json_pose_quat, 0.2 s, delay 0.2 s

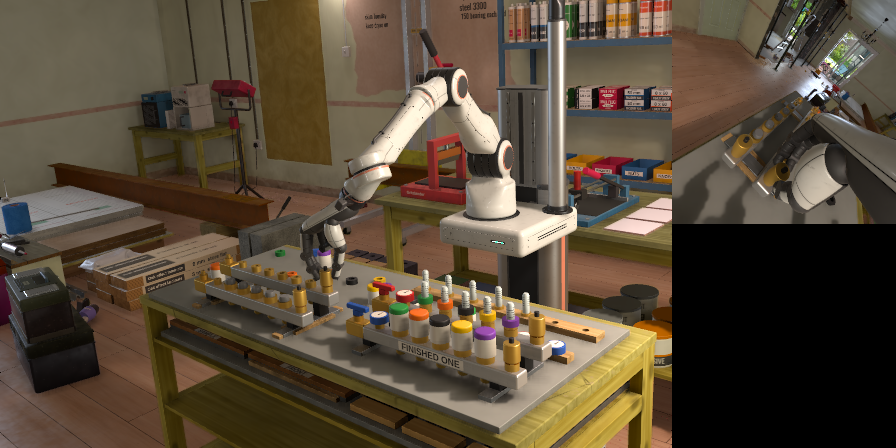R 754 -13 143, 0 0 -100, 23 -97 0, 20, tips 15 43 176, 35 85 178, 8 84 177, -14 61 79, -31 60 72. Base. Camera 1916 1269 742, -66 -70 -27, -71 70 -8
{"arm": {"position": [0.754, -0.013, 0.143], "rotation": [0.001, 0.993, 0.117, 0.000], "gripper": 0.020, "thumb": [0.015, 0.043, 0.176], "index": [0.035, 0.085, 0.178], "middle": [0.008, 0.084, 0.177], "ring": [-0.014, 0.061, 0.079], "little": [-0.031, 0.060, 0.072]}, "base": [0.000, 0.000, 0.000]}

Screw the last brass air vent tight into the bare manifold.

{"arm": {"position": [0.754, -0.013, 0.144], "rotation": [0.001, 0.994, 0.106, -0.001], "gripper": 0.021, "thumb": [0.015, 0.042, 0.176], "index": [0.035, 0.087, 0.178], "middle": [0.008, 0.085, 0.177], "little": [-0.031, 0.059, 0.072]}}
